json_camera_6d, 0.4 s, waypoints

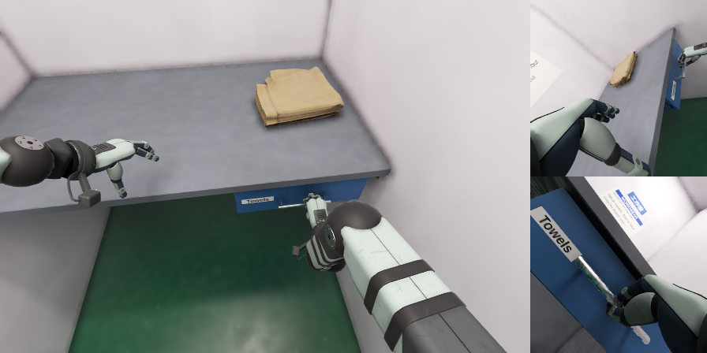R 130 81 806, -11 -18 98, -9 -98 -19, 0, tips 13 35 104, 18 42 105, 4 39 101, -11 39 102. L -266 -5 545, 9 50 86, -45 79 -41, 81, tips 13 11 103, 18 -88 105, 3 -90 106, -11 -90 102. Base. Head 6 49. Camera 1374, 0 -66 -75
{"right": {"position": [0.130, 0.081, 0.806], "rotation": [-0.990, 0.109, -0.089, -0.092, -0.978, -0.186], "gripper": 0.000, "thumb": [0.013, 0.035, 0.104], "index": [0.018, 0.042, 0.105], "middle": [0.004, 0.039, 0.101], "ring": [-0.011, 0.039, 0.102]}, "left": {"position": [-0.266, -0.005, 0.545], "rotation": [0.887, 0.354, -0.296, -0.453, 0.790, -0.413], "gripper": 0.081, "thumb": [0.013, 0.011, 0.103], "index": [0.018, -0.088, 0.105], "middle": [0.003, -0.090, 0.106], "ring": [-0.011, -0.090, 0.102]}, "base": [0.000, 0.000, 0.000], "head": [0.098, 0.849]}

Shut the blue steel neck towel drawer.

{"right": {"position": [0.130, 0.076, 0.807], "rotation": [-0.990, 0.111, -0.086, -0.093, -0.978, -0.188], "gripper": 0.000, "thumb": [0.018, 0.063, 0.090], "index": [0.016, 0.026, 0.098], "middle": [0.004, 0.038, 0.101], "ring": [-0.010, 0.038, 0.101]}, "left": {"position": [-0.265, -0.005, 0.545], "rotation": [0.887, 0.354, -0.296, -0.453, 0.790, -0.413], "gripper": 0.081, "thumb": [0.013, 0.011, 0.104], "index": [0.018, -0.089, 0.105], "middle": [0.003, -0.089, 0.105], "ring": [-0.011, -0.090, 0.102]}, "base": [0.000, 0.000, 0.000], "head": [0.097, 0.849]}
